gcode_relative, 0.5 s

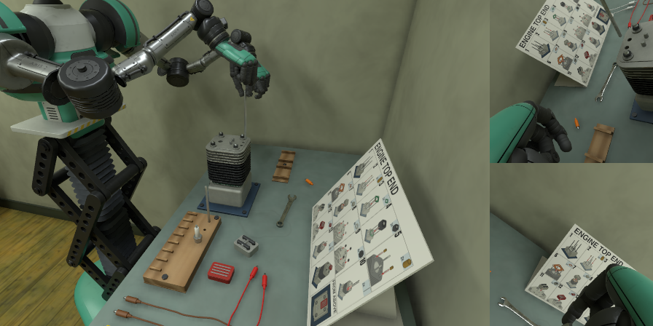R 528 66 369, 5 -2 -100, 100 -4 5, 0, tips 15 38 124, 16 56 125, 7 45 63, -10 43 56, -22 42 51. L 490 311 278, -1 2 -100, -77 64 2, 10, tips 18 -29 106, 18 -64 108, 7 -44 74, -10 -40 66, -21 -39 59. Base. Camera 747 -676 582, -25 83 -49, 96 28 -1

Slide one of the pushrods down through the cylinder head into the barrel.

T1 G91 G1 X-8.1 Y10.5 Z-10.9 A0.0 B-0.1 C2.2 S0.0
T2 G91 G1 X0.0 Y0.0 Z0.0 A0.0 B0.0 C0.0 S10.0
